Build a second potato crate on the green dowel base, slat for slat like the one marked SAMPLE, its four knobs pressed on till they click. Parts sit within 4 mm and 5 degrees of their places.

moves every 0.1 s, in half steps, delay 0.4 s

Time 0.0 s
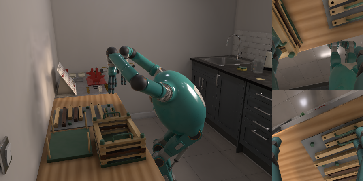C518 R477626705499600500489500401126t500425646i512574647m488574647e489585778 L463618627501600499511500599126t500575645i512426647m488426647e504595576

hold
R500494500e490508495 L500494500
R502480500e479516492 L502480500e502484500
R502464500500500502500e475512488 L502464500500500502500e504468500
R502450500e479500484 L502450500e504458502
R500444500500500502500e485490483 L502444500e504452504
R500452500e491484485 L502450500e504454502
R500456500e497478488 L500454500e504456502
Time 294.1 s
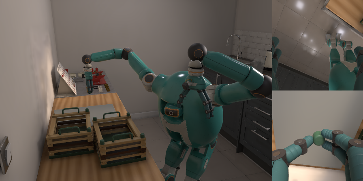C518 R409637673500600500546500411012t500485645i512514646m488514646e482573692 L563597479501600500430500571126t500575645i512426647m488426647e630573481

Rt500505498m500496498 B501502566
B502502558
B502501549
Rt500507497i500495498m500495498 B501501538
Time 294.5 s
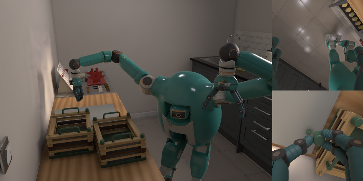C518 R399637631500600500565500424013t500484645i512514646m488514646e465573666 L593597477500600500415500553126t500575645i512426647m488426647e657573494

Rt500508497i500494498m500494498 B500501527
B500501514
Rt500508497i500493498m500493498
hold
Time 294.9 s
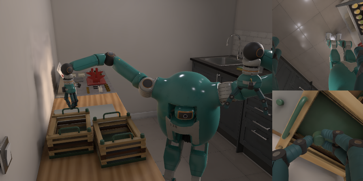C518 R397637597500600500578500437013t500484645i512514646m488514646e456573643 L616597481500600500407500537126t500575645i512426647m488426647e676573509

hold
hold
hold
R492502471498512500500
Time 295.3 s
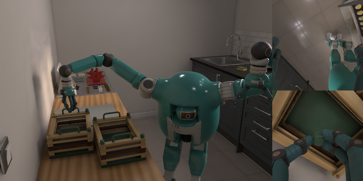C518 R398637587500600500581500441013t500484645i512514646m488514646e455573637 L622597483500600500405500532126t500575645i512426647m488426647e681573514

R480506442498524498500t500507498i500495498m500494498
R474510426498530498500m500495498
R474510422498532498500
R474508418498534498500t500506497
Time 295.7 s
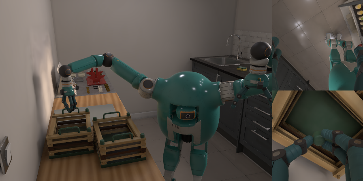C518 R398637588500600500581500441012t500484645i512514646m488514646e455573637 L622597483500600500405500533126t500575645i512426647m488426647e681573514

R474508418498534498500t500506498
R472510418496534500500i500496499m500496499
R472510418496534500500m500495499
R474510422496534500500i500495498m500495498
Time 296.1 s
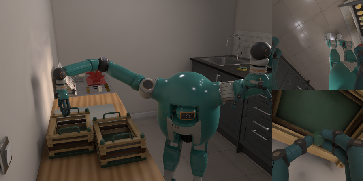C518 R394639575501600498569498428013t500484645i512514646m488514646e447580627 L622597483501600500405500532126t500575645i512426647m488426647e681573514

R476512424496532500500
R479514432496528502500t500505498i500495498m500495498
R482516444498522502500i500496499m500496499
R488510469498512502500
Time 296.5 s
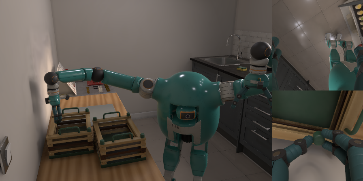C518 R388641555503600495545494411013t500484645i512514646m488515646e439592610 L622597483501600500405500533126t500575645i512426647m488426647e681573514

R497504490500504500500
hold
R500500500500500502500
hold
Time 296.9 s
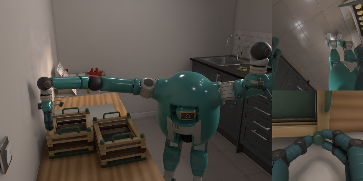C518 R384644540502600492526492404013t500484645i512514646m488514646e438600593 L622597483501600500405500532126t500575645i512426647m488426647e681573514

hold
R500504498500500498500
R498510494
R499512492502498498500
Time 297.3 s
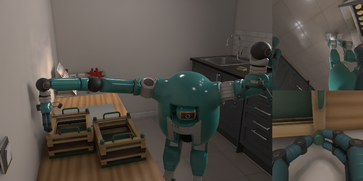C518 R384645539502600492524492403013t500484645i512514647m488515647e438600591 L622597483501600500405500533126t500575645i512426647m488426647e681573514

R499510492
R500512494502500498500
R500516498
R500518500
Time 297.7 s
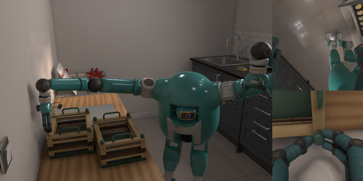C518 R383646538503600492524492403013t500484645i512514647m488515647e439601590 L622597483501600500405500532126t500575645i512426647m488426647e681573514

R500516500
R500508500
hold
hold
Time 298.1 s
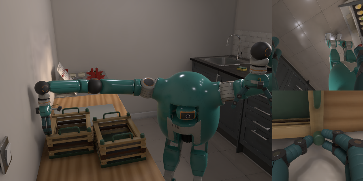C518 R383648537504600494524493403013t500484645i512514647m488515647e439602587 L622597483501600500405500532126t500575645i512426647m488426647e681573514

Rt500502499i500498499m500498499
Rt500501500i500500501m500500501
Rt500499500i500502500m500502500
Rt500497500i500503500m500503500
Rt500496500i500504500m500504500
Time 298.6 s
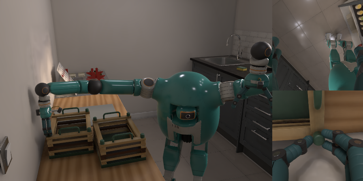C518 R383650537504600494524493403013t500484645i512514646m488515646e439603588 L622597483500600500405500532126t500575645i512426647m488426647e681573514

Rt500493500i500507500m500507500
Rt500495500
hold
hold
hold
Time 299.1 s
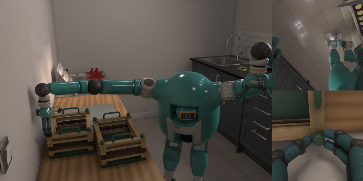C518 R383651537504600494524493403020t500481645i512518647m488518647e439603588 L622597483501600500405500532126t500575645i512426647m488426647e681573514

R500492500502500502500
R500476502504500502500
R500470494506500502500
R504478480506500502500
R506490470506500500500
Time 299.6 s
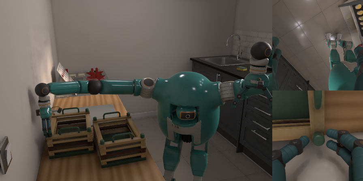C518 R383651537504600494524493403029t500476645i512523647m488523647e439603588 L622597483501600500405500532126t500575645i512426647m488426647e681573514

R507498466506500500500
R506506472
R503512488
R500516498
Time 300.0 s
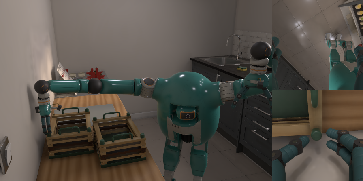C518 R384646536502600497524497403030t500476645i512523647m488523647e440601584 L622597483501600500405500532126t500575645i512426647m488426647e681573514

R500518500
R500520498t500498501
hold
R500508498t500496502
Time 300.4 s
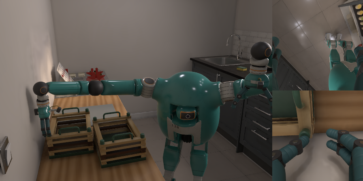C518 R385646530502600500524500403030t500476645i512523647m488523647e442601576 L622597483501600500405500532126t500575645i512426647m488426647e681573514

R498492500
R495484512496500498500t500496503
R494488530t500499501e491488543
R493500538496500500500t500501500e486496555
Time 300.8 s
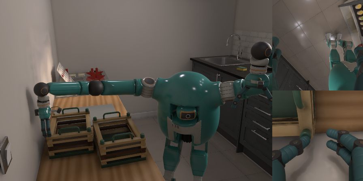C518 R385647531501600501524500403028t500478644i512523647m488523647e442601577 L622597483500600500405500533126t500575645i512426647m488426647e681573514

R494514530
R497524516498500498500t500501499
R500526504
R500522500
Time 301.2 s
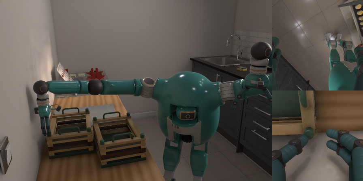C518 R384645533501600499524499403032t500474647i512523647m488523647e441600580 L622597483500600500405500532126t500575645i512426647m488426647e681573514

hold
R500502500
hold
hold
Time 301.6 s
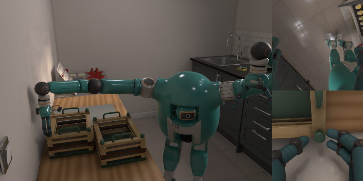C518 R383649538502600498524497403030t500476646i512523647m488523647e439602586 L622597483500600500405500532126t500575645i512426647m488426647e681573514

Rt500505500i500494500m500494500
hold
Rt500505500
Rt500505500i500495500m500495500
Rt500502499i500498499m500498499
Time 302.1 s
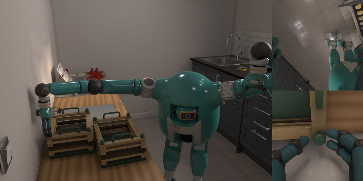C518 R383651538502600498524497403030t500476645i512523647m488523647e439602587 L622597483500600500405500532126t500575645i512426647m488426647e681573514

Rt500508497i500492497m500493497
Rt500514494i500487495m500488495
Rt500515493i500486495m500487495
R500498502t500515493i500486494m500487495
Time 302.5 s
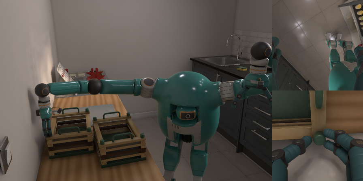C518 R383651538502600498524497403018t500482645i512517647m488517647e439602587 L622597483500600500405500532126t500575645i512426647m488426647e681573514

R500496502t500514494i500486495
R500494502i500487495m500488496
R500492502
R500490502t500513495m500489496
Rt500512495i500488496
Rt500511495i500489496m500490496
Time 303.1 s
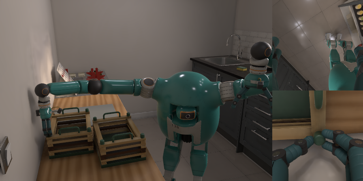C518 R383651538502600498524497403011t500486644i512515646m488514645e439602587 L622597483501600500405500532126t500575645i512426647m488426647e681573514

Rt500510496m500491497
Rt500508496i500491496m500492497
Rt500504498i500495498m500496498
Rt500501500i500499500m500500499
Rt500499500i500501500m500501500
Rt500497500i500503500m500502500
Rt500496500i500504500m500503500
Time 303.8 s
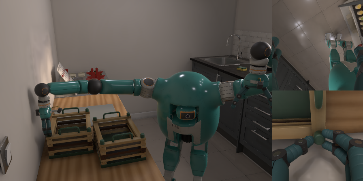C518 R383650538502600498524497403012t500486644i512515646m488514646e439602586 L622597483501600500405500532126t500575645i512426647m488426647e681573514

Rt500494500i500506500m500506500
Rt500494501m500507500
Rm500505501
hold
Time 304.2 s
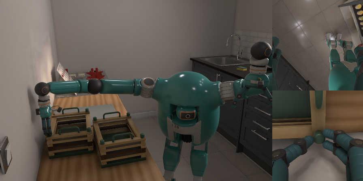C518 R383649538502600498524497403015t500484645i512517647m488516646e439602587 L622597483500600500405500533126t500575645i512426647m488426647e681573514

Rt500498500
R504484502t500499500m500499500
R509454511
R522438528500500502500
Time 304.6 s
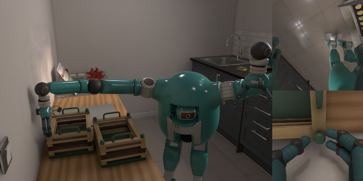C518 R383649538502600498524497403028t500478645i512522647m488523646e439602587 L622597483501600500405500533126t500575645i512426647m488426647e681573514

R540446549
R553464566502500500500
R562482577504500500500
R568496580
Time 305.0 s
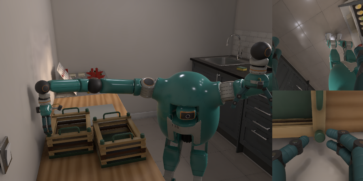C518 R384645539502600498524497403030t500476645i512523647m488523647e439600588 L622597483501600500405500532126t500575645i512426647m488426647e681573514

R570502580502502498500e544428604
R559504567
R531504537
R507502511
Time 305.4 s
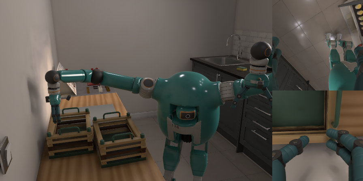C518 R394636552500600499524499403029t500476645i512523647m488523647e440591611 L622597483500600500405500533126t500575645i512426647m488426647e681573514

hold
hold
B499499497
B493494485
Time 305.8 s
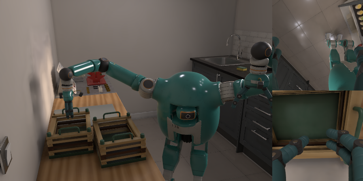C518 R405636565499600500524500403029t500476645i512523647m488523647e448579628 L622597483500600500405500532126t500575645i512426647m488426647e681573514

B487489472
B484487466
B487490474
hold
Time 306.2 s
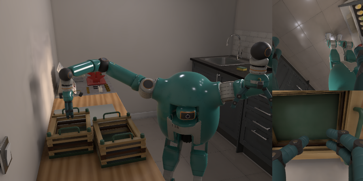C518 R405636566500600500523500403029t500476645i512523647m488523647e447579628 L622597483500600500406500533126t500575645i512426647m488426647e680573514

R505498492502500500500
hold
hold
hold
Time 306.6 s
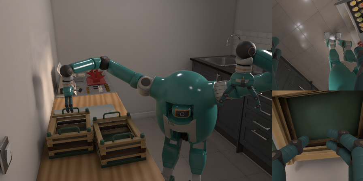C518 R399637589500600499515499401029t500476645i512523647m488523647e448579646 L608597488501600500409501541126t500575645i512426647m488426647e670573513

hold
hold
hold
hold
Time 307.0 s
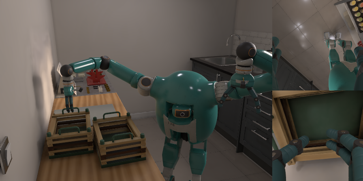C518 R400636587500600500515500401029t500476645i512523647m488523647e448579646 L609597486501600500409500541126t500575645i512426647m488426647e670573513

hold
R490492525500498500500
R482484551
R474486572498496500500
